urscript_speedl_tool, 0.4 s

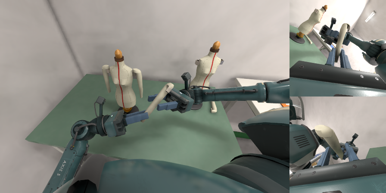R 37 283 255, -86 -27 -43, -48 20 85, 47. L -1 319 231, 97 -15 20, 7 -58 -81, 16. Base. Head -21 45. Camera 1301, 0 71 71, 100 0 0

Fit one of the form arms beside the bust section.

speedl(in_tool([0.000, 0.000, 0.001, 0.00, 0.00, 0.00]), a=5) # right
rq_move(233) # right
speedl(in_tool([0.000, 0.000, 0.000, 0.00, 0.00, 0.00]), a=5) # left
rq_move(238) # left
set_base([0.000, 0.000, 0.000])
set_head([0.00, 0.00])
